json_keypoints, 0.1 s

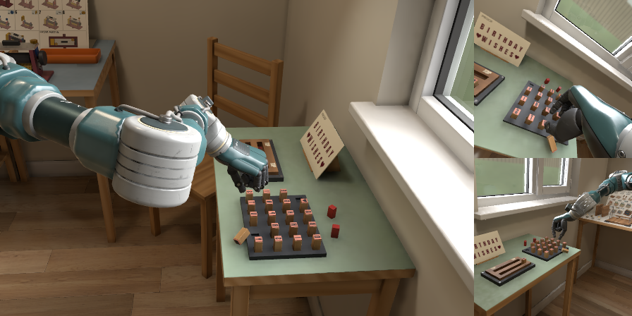R 477 -357 107, 14 1 -99, 69 -72 9, 8, tips 15 30 124, 15 63 125, 6 44 74, -10 40 66, -21 39 60. Base. Camera -125 -894 687, 61 59 -53, 71 -71 3
{"arm": {"points": [461.0, -358.3, 225.5, 467.8, -347.2, 105.4, 487.1, -367.2, 107.9], "thumb": [14.5, 30.4, 124.0], "index": [15.3, 62.9, 125.3], "middle": [5.9, 43.6, 74.5], "ring": [-10.4, 40.3, 65.9], "little": [-21.4, 38.7, 59.7]}, "base": [0.0, 0.0, 0.000]}

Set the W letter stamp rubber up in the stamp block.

{"arm": {"points": [426.1, -360.8, 222.5, 447.7, -348.6, 104.1, 465.9, -372.5, 108.8], "thumb": [14.3, 28.6, 123.9], "index": [14.7, 64.7, 125.4], "middle": [5.7, 43.5, 73.8], "ring": [-10.6, 40.4, 66.1], "little": [-21.1, 38.7, 59.7]}, "base": [0.1, 0.0, 0.000]}
